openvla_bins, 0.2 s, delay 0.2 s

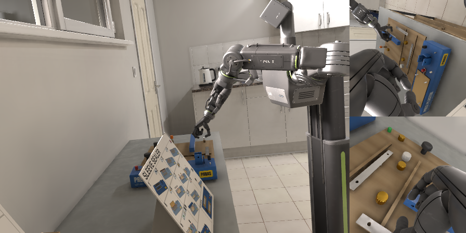R 144 115 1713, 14 99 -9, -99 15 6, 16, tips 14 19 91, 14 59 91, 5 37 62, -8 34 56, -18 33 50. L 148 -29 1170, -46 88 10, -23 -1 -97, 0, tips 15 -31 91, 16 -48 92, 6 -37 62, -8 -34 56, -18 -33 50. Base. Camera 535, -13 -98 -18

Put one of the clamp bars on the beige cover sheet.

127 129 126 128 128 128 52 128 128 128 128 128 128 128 128 128 128 128 128 128 128 128 127 130 126 129 128 128 0 128 128 128 128 128 128 128 128 128 128 128 128 128 128 128 128 128 128
